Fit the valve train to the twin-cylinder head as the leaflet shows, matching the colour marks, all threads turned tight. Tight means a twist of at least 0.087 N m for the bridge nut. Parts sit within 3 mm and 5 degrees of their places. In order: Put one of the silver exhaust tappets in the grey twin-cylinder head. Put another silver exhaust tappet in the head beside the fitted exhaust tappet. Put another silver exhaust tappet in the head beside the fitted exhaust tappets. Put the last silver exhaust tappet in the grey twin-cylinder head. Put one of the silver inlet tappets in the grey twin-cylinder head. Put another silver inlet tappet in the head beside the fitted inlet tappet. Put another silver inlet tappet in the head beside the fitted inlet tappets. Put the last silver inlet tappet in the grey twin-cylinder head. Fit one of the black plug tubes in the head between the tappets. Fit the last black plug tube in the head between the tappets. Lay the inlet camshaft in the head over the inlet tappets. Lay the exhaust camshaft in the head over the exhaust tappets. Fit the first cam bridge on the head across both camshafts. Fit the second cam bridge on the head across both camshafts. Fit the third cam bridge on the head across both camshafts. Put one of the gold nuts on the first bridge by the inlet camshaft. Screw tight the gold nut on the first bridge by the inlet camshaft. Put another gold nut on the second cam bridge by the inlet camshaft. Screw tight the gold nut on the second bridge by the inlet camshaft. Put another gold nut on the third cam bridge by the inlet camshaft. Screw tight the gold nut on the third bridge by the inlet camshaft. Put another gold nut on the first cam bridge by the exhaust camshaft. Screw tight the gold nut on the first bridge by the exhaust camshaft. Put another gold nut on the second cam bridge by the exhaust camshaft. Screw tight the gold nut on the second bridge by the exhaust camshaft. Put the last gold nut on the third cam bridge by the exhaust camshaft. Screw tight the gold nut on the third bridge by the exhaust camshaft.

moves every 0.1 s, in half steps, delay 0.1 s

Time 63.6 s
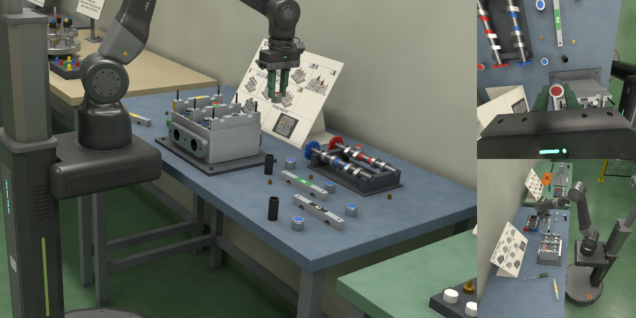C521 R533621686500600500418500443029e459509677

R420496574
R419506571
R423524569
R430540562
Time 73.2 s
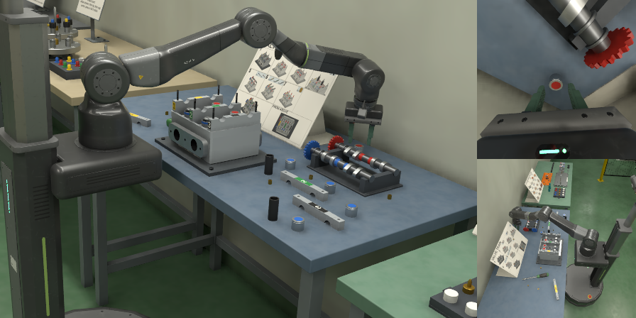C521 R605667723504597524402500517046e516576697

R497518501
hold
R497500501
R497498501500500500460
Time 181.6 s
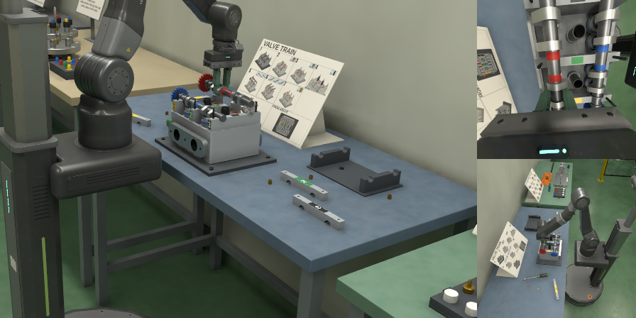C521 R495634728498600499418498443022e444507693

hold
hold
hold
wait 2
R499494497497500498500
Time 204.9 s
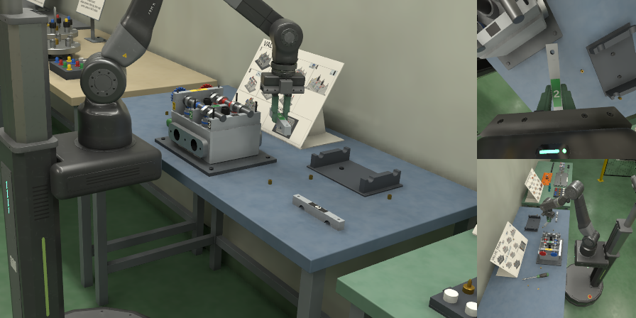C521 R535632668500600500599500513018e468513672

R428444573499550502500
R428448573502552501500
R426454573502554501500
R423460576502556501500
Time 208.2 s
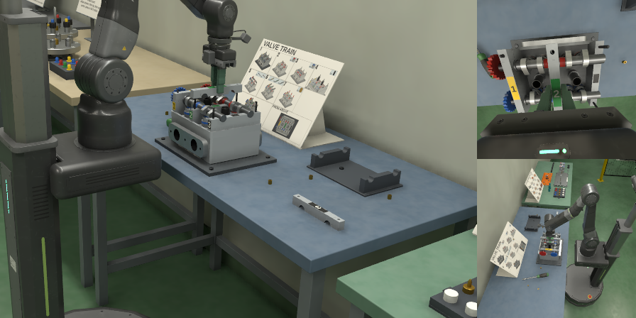C521 R493628711500600500557500418018e436503680

R500510500
R500510500
R498510499
R498510499
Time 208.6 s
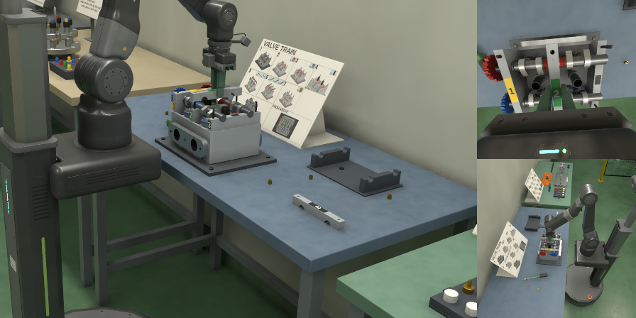C521 R493630711500600500557500418018e437504681

R498510499
R500508500
R498508499
R498510499
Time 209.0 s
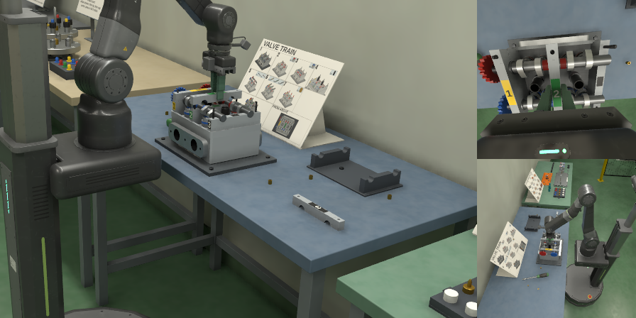C521 R493633711500600500557500418018e439504683

R500510500
R500508500
R498508499
R498510499
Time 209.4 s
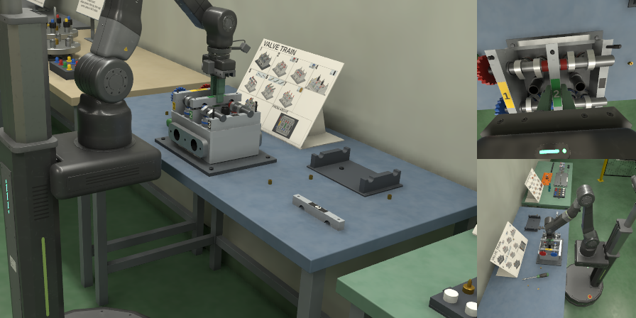C521 R493635711500600500557500418018e440505684

R500508500
hold
hold
R498498499
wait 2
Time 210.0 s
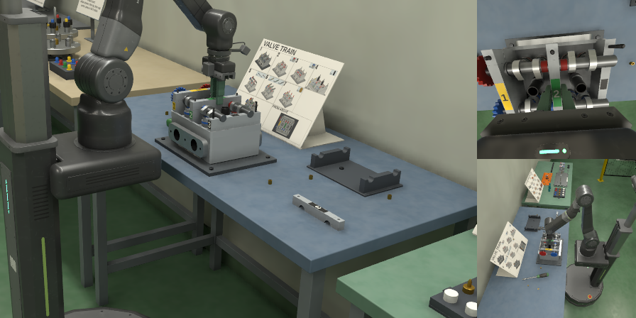C521 R493636711500600500557500418018e441505685

hold
R500500500500500500512
hold
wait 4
R498498499
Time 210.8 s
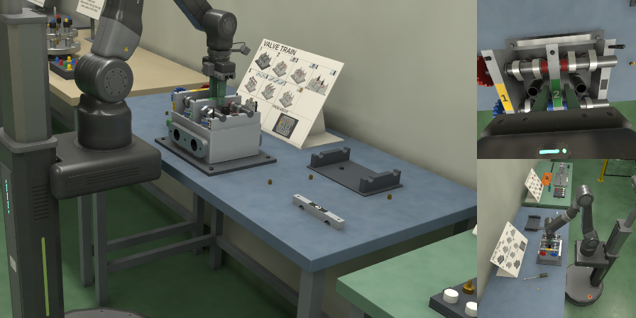C521 R493636711500600500557500418030e442505686

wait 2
R498486499
R501472496
R505460489500504500500
R513454477500510500506
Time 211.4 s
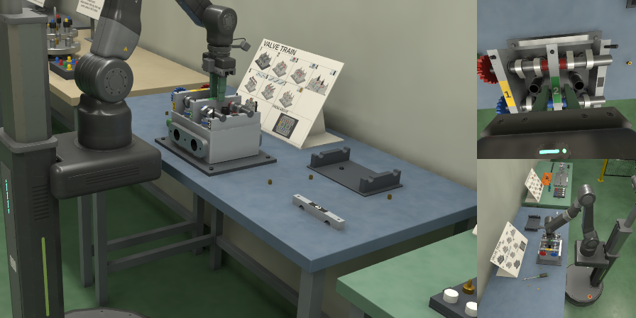C521 R493631710500600500557500418030e438504682

R529460452500520500500
R547474428500532500500
R557490413500538500500
R559500407500540500500
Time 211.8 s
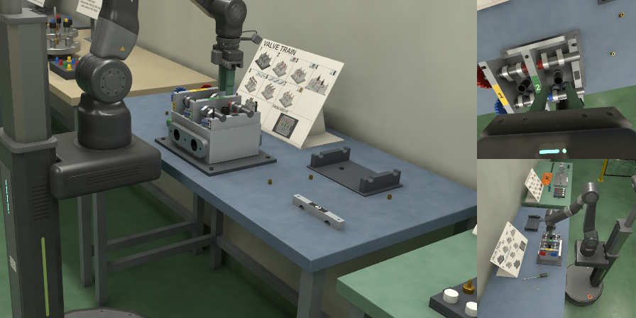C521 R501625699500600501541501409036e437503677

R557508406498540499500
R557512406497540501500
R559514407497540501500
R559518407498540499500
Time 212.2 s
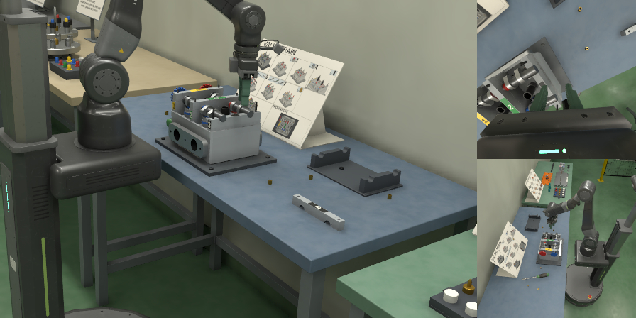C521 R513627679499600501513501401036e445504674

R558520409498540499500
R558522409498540499500
R558524409498538499500
R557526410498538499500
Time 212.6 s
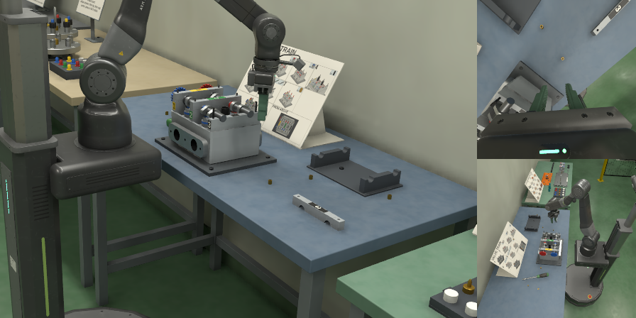C521 R526631659500600501483501401036e458508669

R557528410498540499500
R557530410498540499500
R557530410498538499500
R555532412498538499500
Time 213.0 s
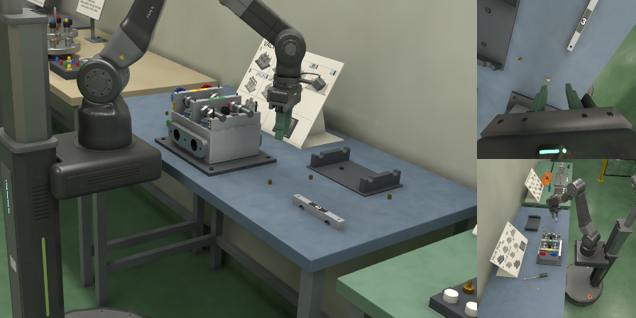C521 R539637640499600500456500410036e472515661

R553534413498538499500
R552536414500538500500
R553540415500538500500
R551544419498536499500
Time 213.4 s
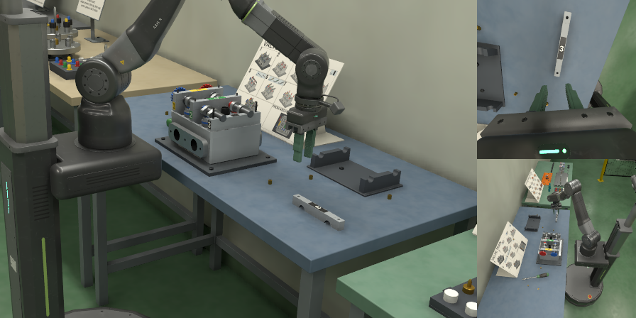C521 R552646619499600501430500429036e489528649

R542546432498530499500
R531544449499522497500
R516538472499512497500
R504528491
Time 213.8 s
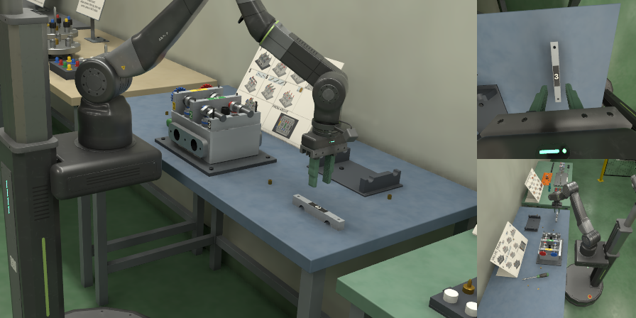C521 R560656607500600501418500442036e497538642

R497514501
R496504502
hold
hold
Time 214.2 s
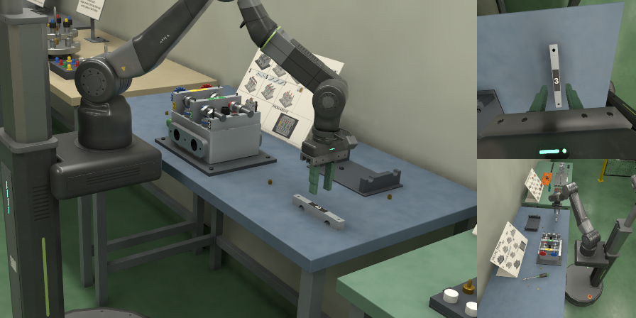C521 R560658607500600500418500442036e498539641

hold
hold
hold
R496498502
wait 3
R497508501
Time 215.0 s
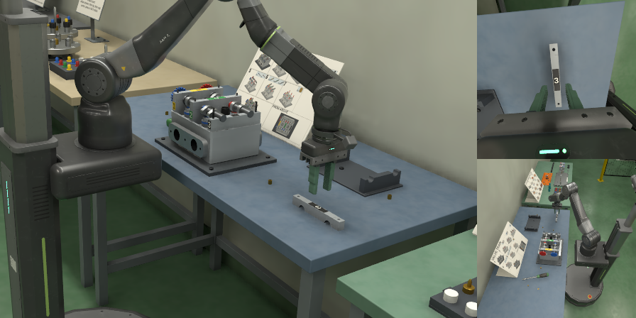C521 R560658607500600500418500442036e498539642

R497520501
R497538501
R497548501500502500500
R497546501
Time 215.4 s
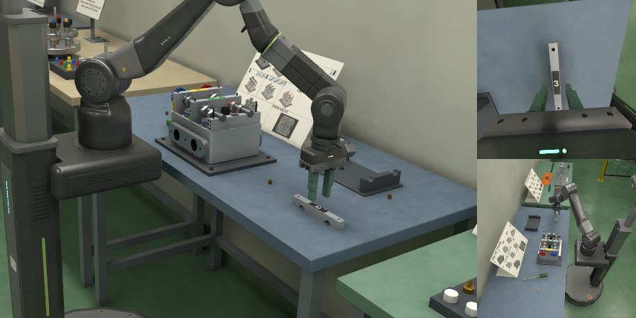C521 R559664607500600500418500442036e500541641

R497536501
R497526501498500499500
R497520501
R499510502
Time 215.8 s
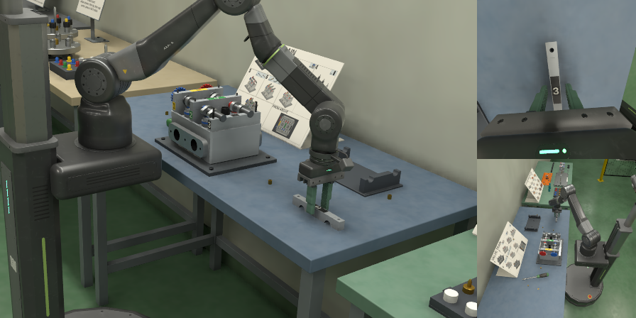C521 R559672607500600500418500443036e503546640

hold
hold
R497498501500500500464
hold
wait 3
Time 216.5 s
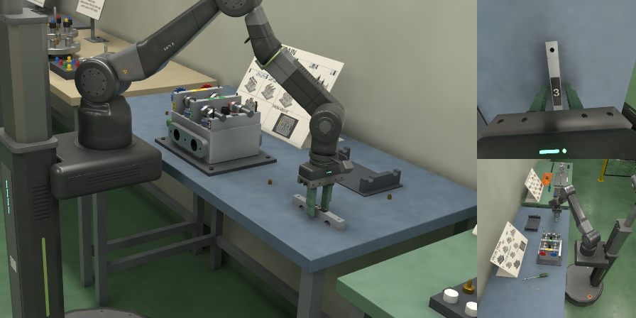C521 R559673607500600500418500443027e504547640

hold
hold
hold
R497484501
R494468506500498500500
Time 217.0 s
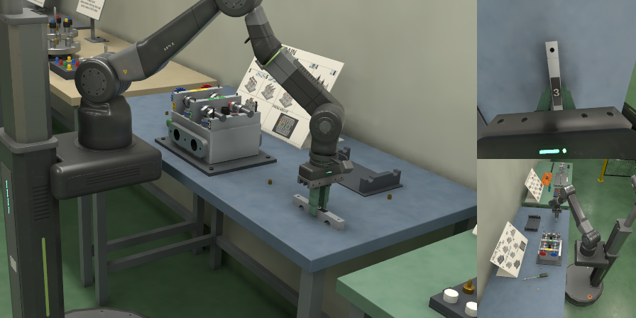C521 R559673607500600500418500443018e504547640

R484450521500488500500
R474438540500478500500
R460432560500468500500
R452434574500462500500
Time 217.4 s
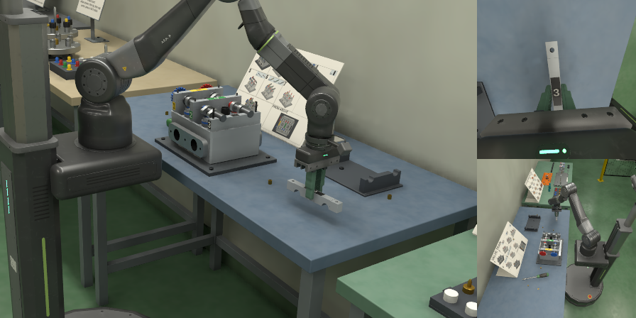C521 R555660615500600500428500431018e496536646

R447436577500458500500
R446440579500456500500
R447442580502456501500
R446444582502456501500
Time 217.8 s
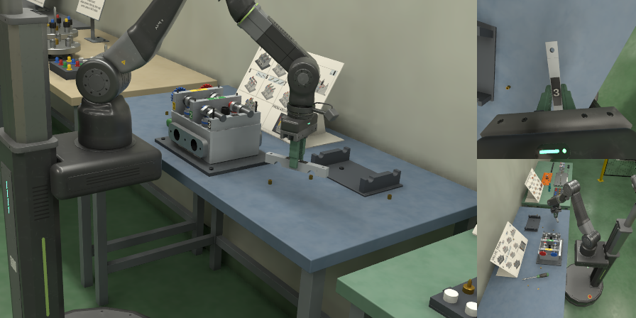C521 R545649630501600499450500414018e486525654

R445446584500456500500
R444448585500454500500
R444450585502454501500
R442452584502454501500
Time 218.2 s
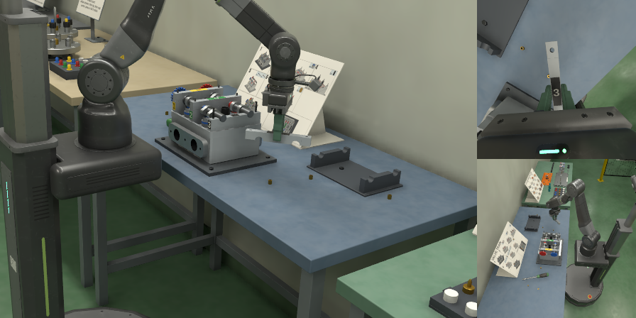C521 R532637651501600500486500401018e468512665

R444452585500454500500
R443454587500454500500
R442458589502452501500
R442460589502452501500
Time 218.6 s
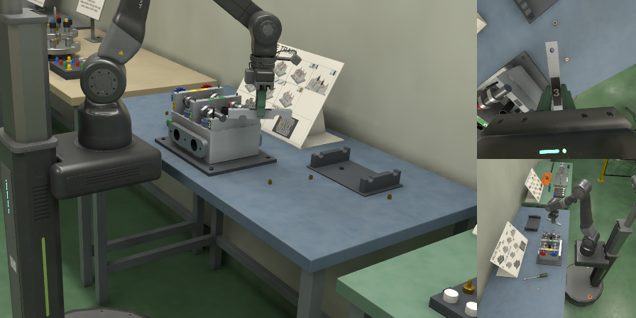C521 R521628667501600500516500401018e455507670

R442464589500452500500
R444472585500454500500
R454490570502462501500
R469504551502472501500
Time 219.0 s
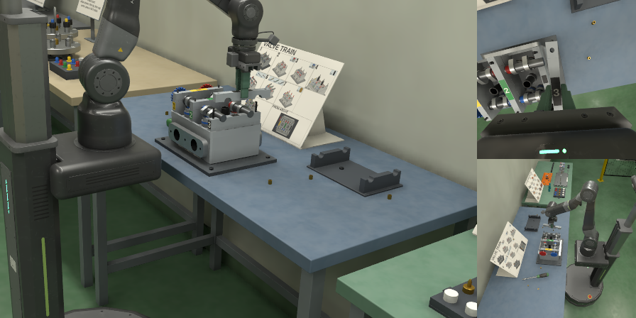C521 R509622685501600500549499413018e441503673

R484514528
R493518510500496500500
R499514502
R500508500
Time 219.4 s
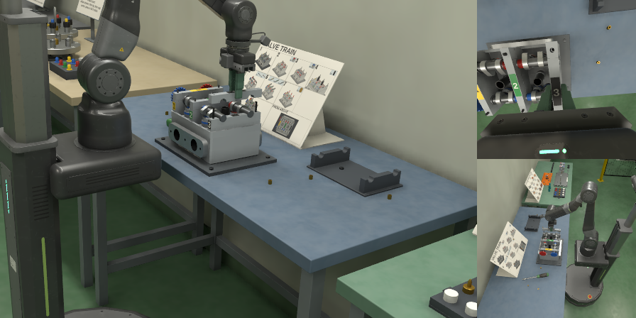C521 R506625690501600500557500418018e440503675

hold
R498500499
hold
hold
hold
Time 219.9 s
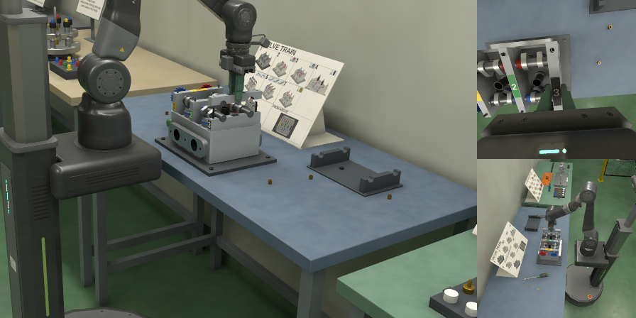C521 R506626690501600500557500418018e441503675

hold
hold
hold
R501498498
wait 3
R497500501
R497504501
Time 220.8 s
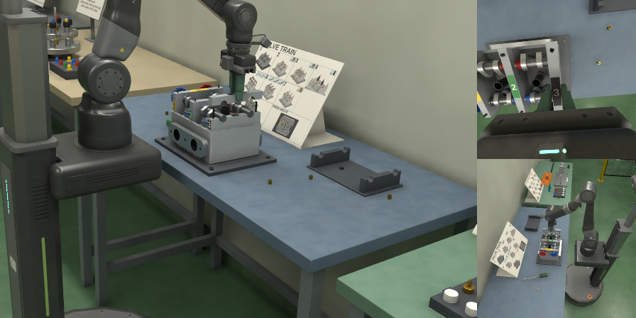C521 R507626690501600500557500418018e441503675

R497506501501498503500
R497506501
R500508500500500500500
R498508499
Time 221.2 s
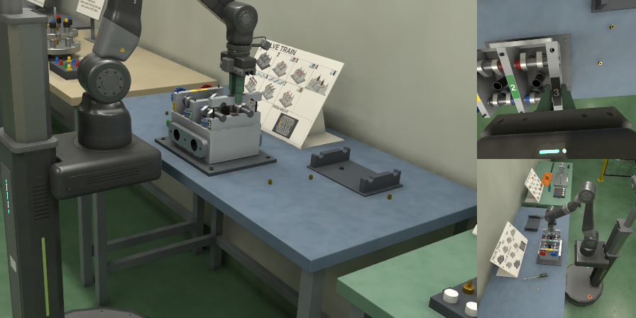C521 R507628690500600500557500418018e443504676

R498508499
R497508501
R499510502
R500510500
